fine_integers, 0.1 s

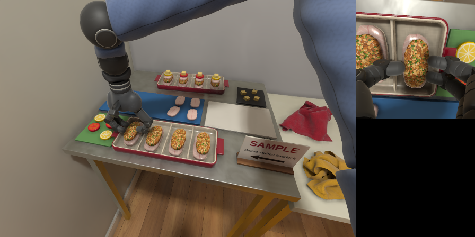R 572 148 38, -1 0 -100, 24 97 0, 35, tips 0 -29 158, 15 28 160, -15 29 160. Base. Head -2 41. Camera 140 -5 475, 75 -3 -66, -4 -100 0
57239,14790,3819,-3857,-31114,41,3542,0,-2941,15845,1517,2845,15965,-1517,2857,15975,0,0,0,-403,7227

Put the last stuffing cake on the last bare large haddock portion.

57242,14780,3830,-3834,-31114,34,3241,0,-2841,15845,1517,2685,15930,-1517,2757,15975,4,13,-1,-401,7227
